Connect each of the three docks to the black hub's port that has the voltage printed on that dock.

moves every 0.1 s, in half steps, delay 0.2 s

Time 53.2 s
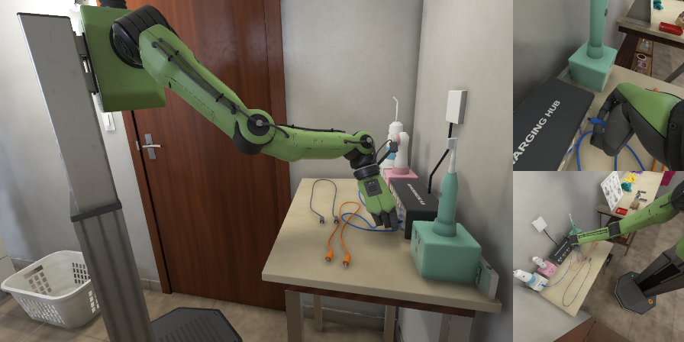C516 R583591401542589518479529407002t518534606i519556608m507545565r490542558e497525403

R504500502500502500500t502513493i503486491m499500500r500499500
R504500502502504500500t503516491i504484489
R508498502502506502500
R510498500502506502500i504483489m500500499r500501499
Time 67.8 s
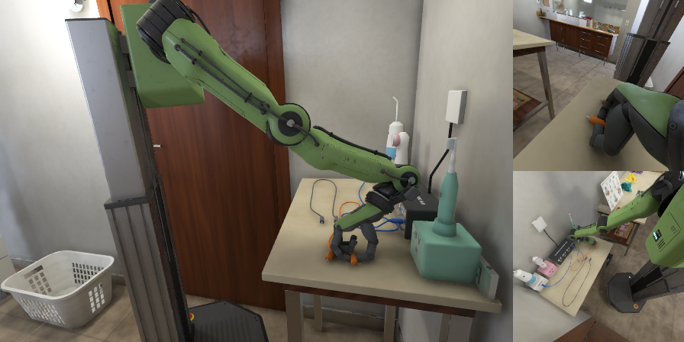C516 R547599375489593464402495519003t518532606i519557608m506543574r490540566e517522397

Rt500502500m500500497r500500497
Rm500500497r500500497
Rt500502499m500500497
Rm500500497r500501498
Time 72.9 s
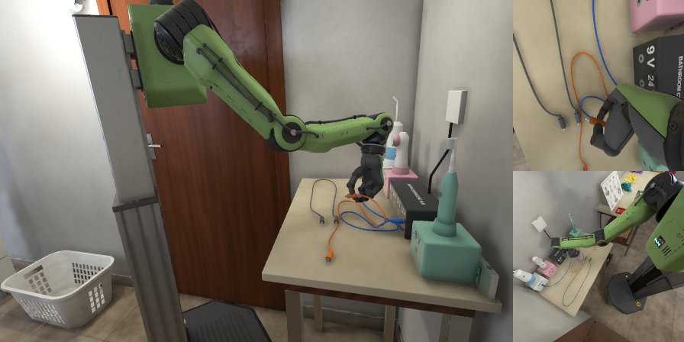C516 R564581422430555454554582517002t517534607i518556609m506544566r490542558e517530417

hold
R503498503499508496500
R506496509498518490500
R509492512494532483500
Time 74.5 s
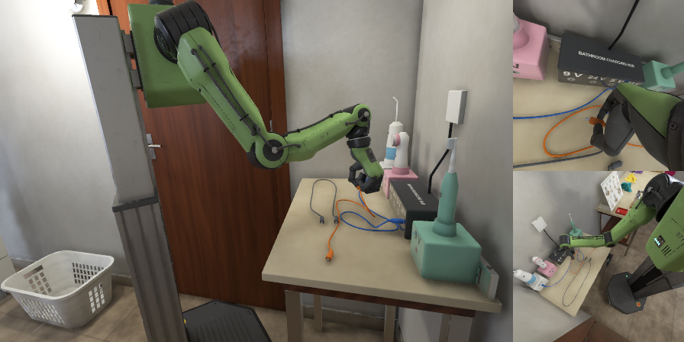C516 R573580435475591532556541428002t517534607i518556609m506544566r490542558e503539410

R516514523532572473500
R518518522534572479500
R518524520535572485500
R519528520532564490500
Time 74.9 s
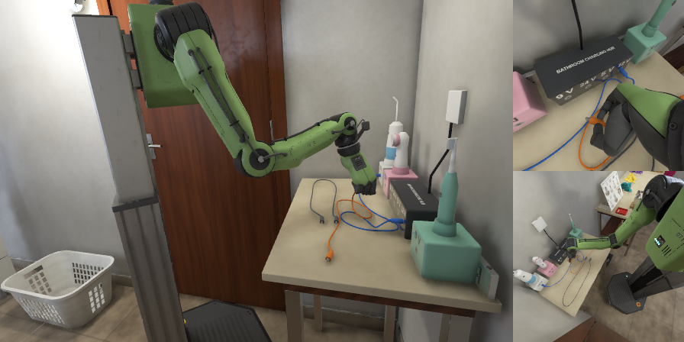C516 R578582441519583553523548416002t517534607i518556609m506544566r490542558e494543409

R521532517528552495500t501504498m500500501r500500501
R521530511516534500500
R516524504505514505500
R508514500501504504500
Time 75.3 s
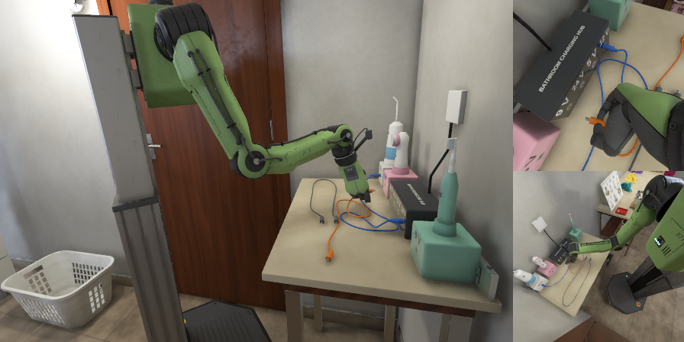C516 R583588445551567554490567426002t517534607i518556609m506544566r490542559e492544413

hold
hold
hold
hold
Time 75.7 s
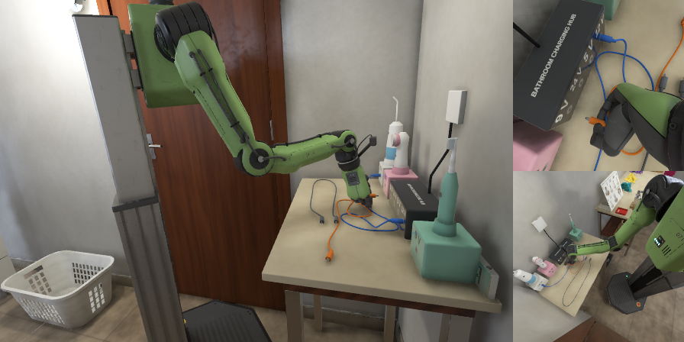C516 R586591446554567552483568429002t517534607i518556609m506544566r490542559e495543414

hold
hold
R502500500
R502500500500500500500
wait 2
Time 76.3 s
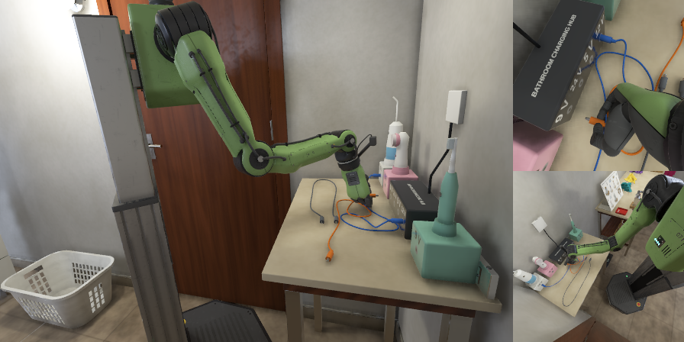C516 R586591446554567552483568429002t517534607i518556609m506544566r490542559e495543414

R508498500500508506500
R518496498499514513500
R523498494499510511500
R523502492497504505500
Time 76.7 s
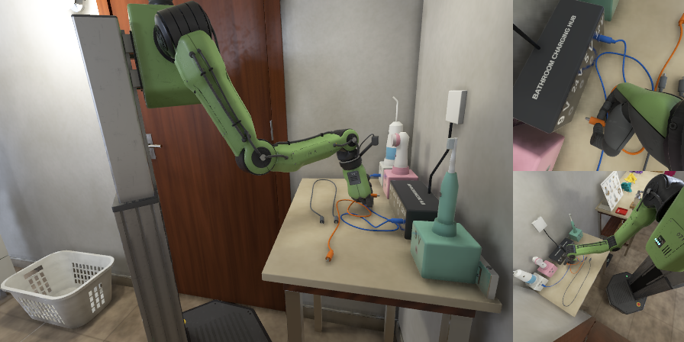C516 R587591445554568549479568430002t517534607i518556609m506544566r490542559e496542415

R518502491
R516498492498500500500
R513500495
R510500498
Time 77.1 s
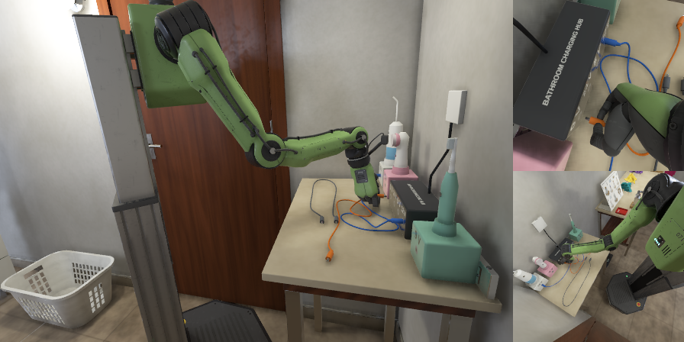C516 R592591444553571546474565429002t517534607i518556609m506544567r490542559e503539417

hold
hold
hold
R503498497
R505500497498500500500
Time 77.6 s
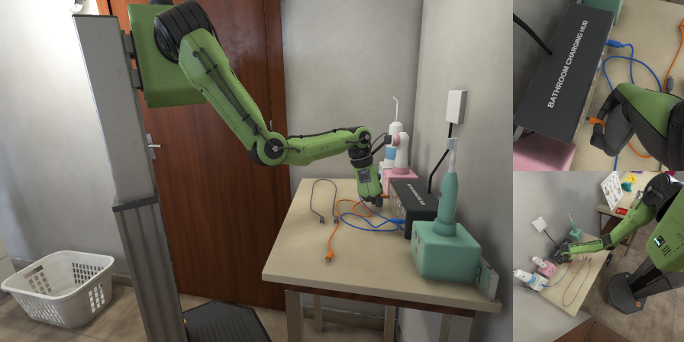C516 R593591443553572546474565429002t517534607i518556609m506544566r490542559e505538417

R506500499
R506500499
R508498498
R508498498r500500499
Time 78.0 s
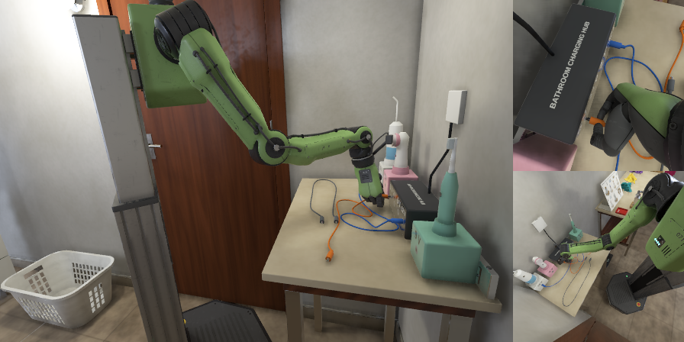C516 R594591443552572546474565428001t517534607i518556609m506544566r490542559e505538417

Rt501505498i501494497m500500499
Ri501493497m500501498r500501498
Rt502506497r500501498
Rt502507497i502492496m500501498
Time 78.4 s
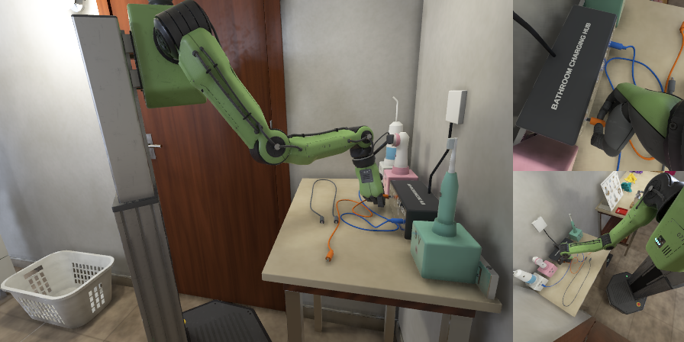C516 R595591442552572545474564428001t517534606i518556609m506544566r490542558e506537417

Rt502509496i502491495m500500499
R506500500t503514493i503486491
Rt503517491i503483489
R511500501m500500499
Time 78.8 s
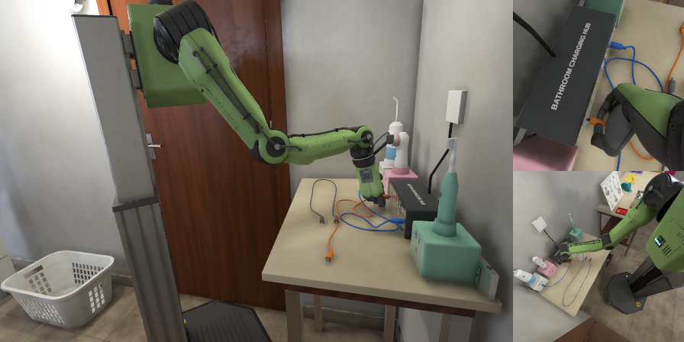C516 R595591442552572545474564428002t517534606i519556609m506545564r490543557e506537417

R513500501500498498500r500500499
R513498501t503517490
R514498499
R516498498
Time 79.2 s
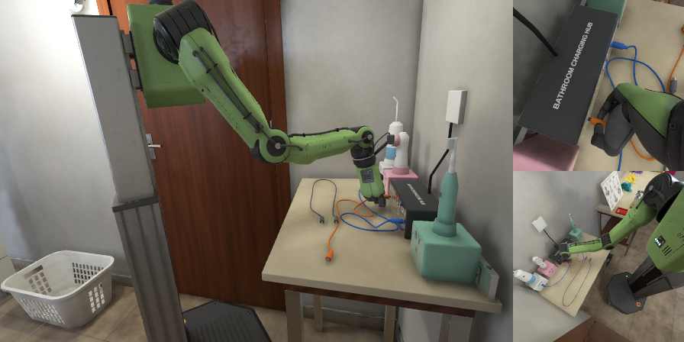C516 R595591442552572546474564428001t516534606i518556609m506545563r490543556e507537417

R518496499
R516496500500500500500
hold
hold
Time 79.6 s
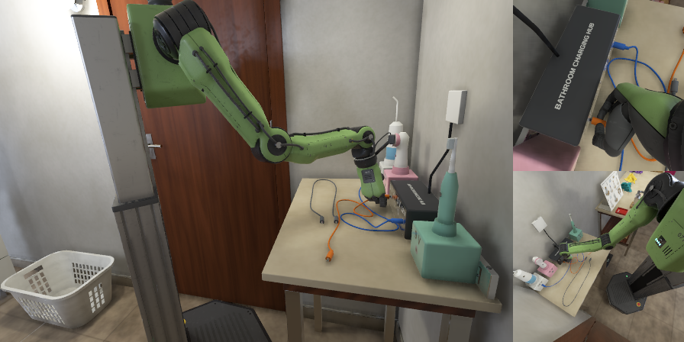C516 R596591442552572545474564428001t515535606i518556609m506545563r490543556e507536418

R518496499500502500500t506521487i505478483
R520496499t506522486i505477482
R522496498500502500500t507523486i506477482
R524494498t506523485
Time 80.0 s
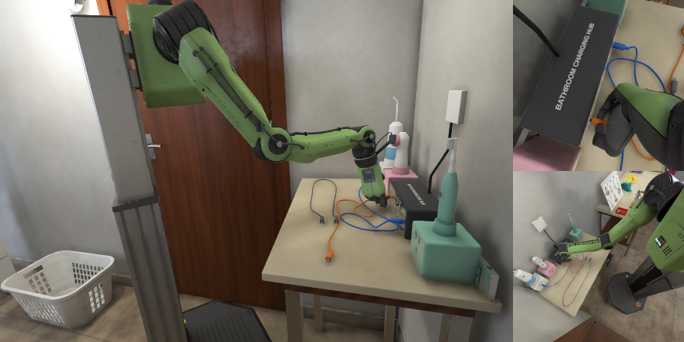C516 R596591442552573545473564428000t514535606i518556609m506545563r490543556e508536418

R526494498
R524496498
hold
hold
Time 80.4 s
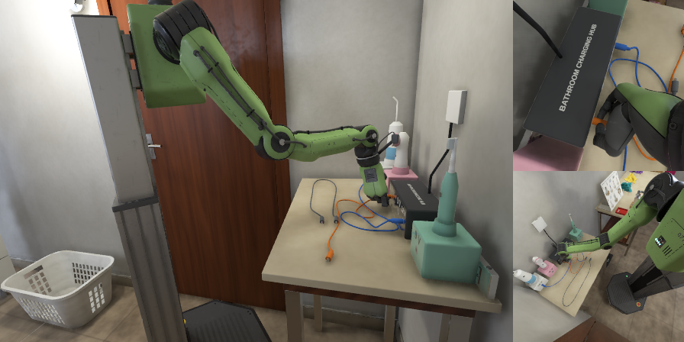C516 R598591442552573544472563428000t514536606i518556609m506545563r490543556e510535418

R522494498t507524484i506475480
R524494498t507525482i506474478
R526494498
R526494498i507474478
R526494498
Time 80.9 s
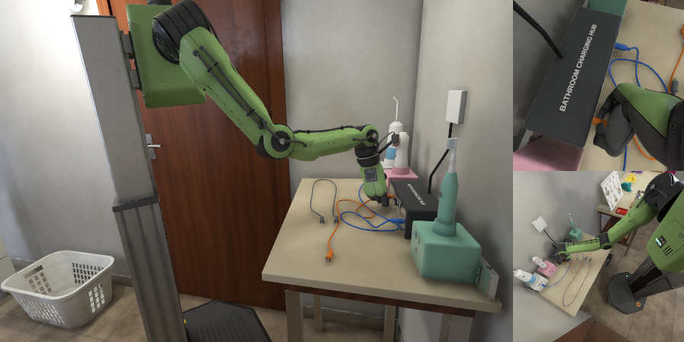C516 R598591442552573544472563428000t514536606i518557609m506545563r490543556e510535418

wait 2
R518496498t504514492i503485490
R512498499500500500500t501500500i500499500
R508498500t500498500i500501500
R502500501t501497500i499503500
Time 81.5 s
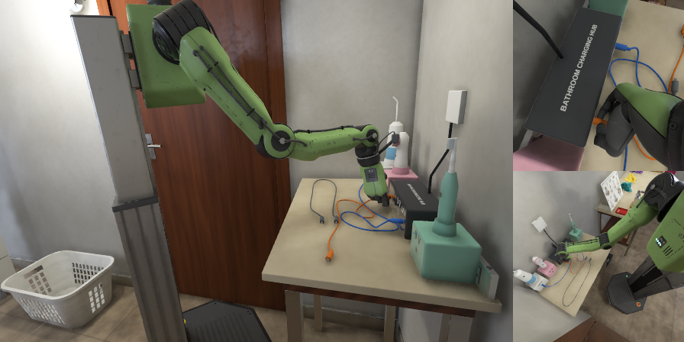C516 R598591442552573544472563428000t513536606i518557609m506545563r490543556e510535418

R495502503t500496500i499504500
R493500506t501493501i499509499m500499503r500499502
R490494502t502491501i499509498m500499507r500499505
R487490497498498500500t503495500i499505498m500498507r500499506
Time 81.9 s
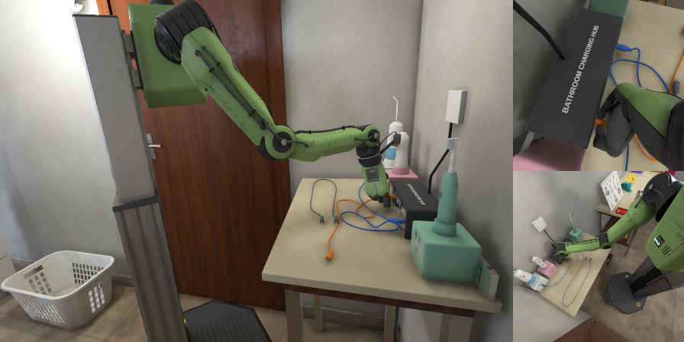C516 R598591441552573544472563428005t513533606i518560610m506545563r490543556e510535418

R479486489495490503500t503499500m500500506r500499506
R471480485489480507500m500500504r500499505
R468476481485466512500m500501503
R468478481482452519500t501500500m500500502r500499502
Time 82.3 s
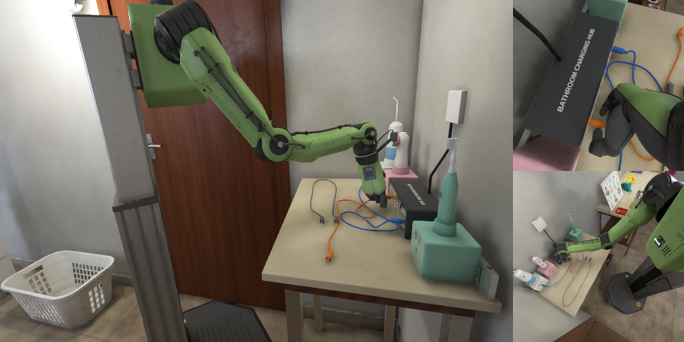C516 R595589441549575545473562426015t516526606i517568608m506543571r490541562e508536417

R473480482480442528500
R475482484480436536500
R478484485484434543500
R477486483488432549500
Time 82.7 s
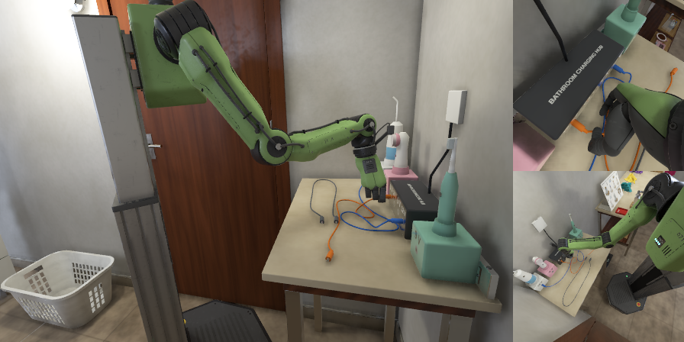C516 R587585437523586546493548413015t517526606i517568608m506543574r490540566e508536414

R478486485494432551500
R480488485500432549500
R480490485508430548500
R480494485513428544500
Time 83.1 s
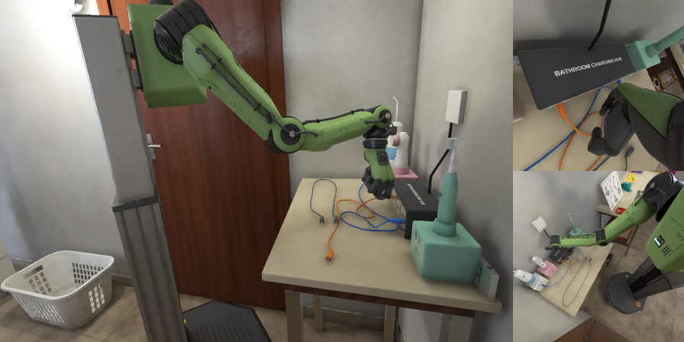C516 R580582433470588536522543413015t517526606i517568608m506543574r490540566e517529416

R480496486518428539500
R481496488523426535500
R481496488527424532500
R479498489528426530500
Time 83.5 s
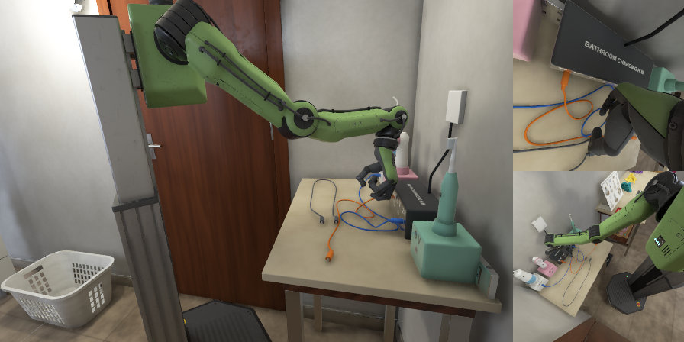C516 R574579429429569516546562436015t517526606i517568608m506543574r490540566e526521419

R479502491530426530500
R481502490532426529500
R479502491532426529500
R480502493532426529500
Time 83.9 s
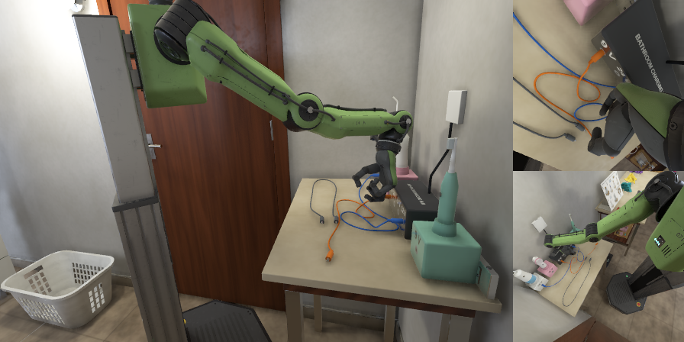C516 R569578425415550483552583481015t517526606i517568608m506543574r490540566e529517421

R479504491535428530500
R479504491535430532500
R479504491535430534500
R477506491536432536500
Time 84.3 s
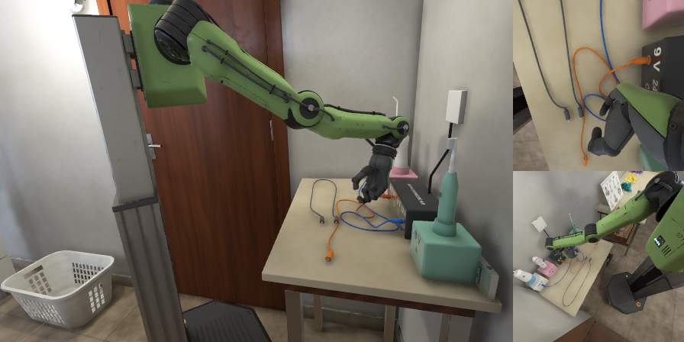C516 R565579422424540449530592527015t517526606i517568608m506543574r490540566e529516423

R477508491538434538500
R477506491538438538500
R479506489535446534500
R481506490531456531500
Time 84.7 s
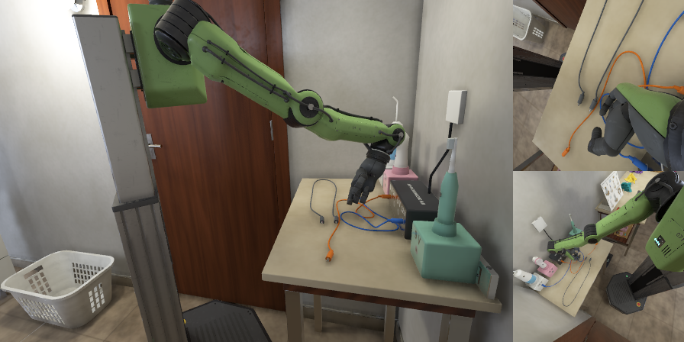C516 R561580419447540426484582555015t517526606i517568608m506543574r490540566e530515425

R483504492523468525500
R488504493514480515500
R493504496506492507500
hold
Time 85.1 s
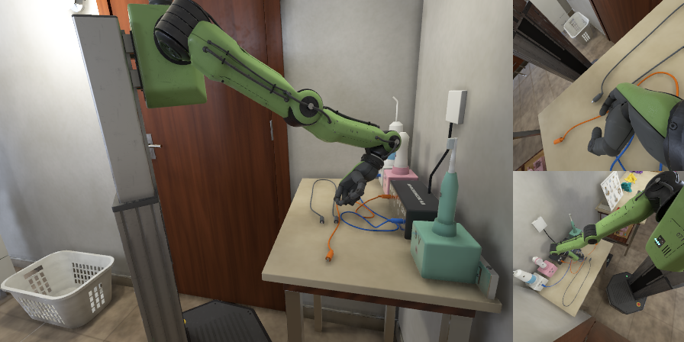C516 R558582417463547420448560560015t517526606i517568608m506543574r490540566e529515426

R500498500500500500500
hold
hold
hold
